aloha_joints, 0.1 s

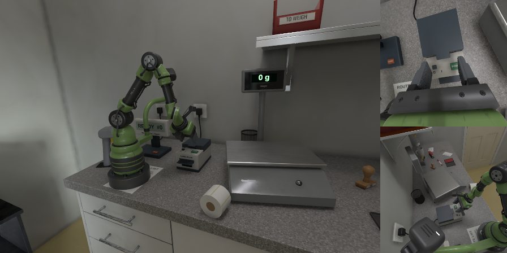R joints -16 31 137 82 44 8, 214 173 155, 2 64 -77, 100 -5 -2, 57. Camera 572 -556 419, -42 87 -25, 91 42 -5
[-0.274, 0.543, 2.395, 1.423, 0.765, 0.148, 0.61]

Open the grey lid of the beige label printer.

[-0.290, 0.593, 2.378, 1.448, 0.778, 0.073, 0.61]
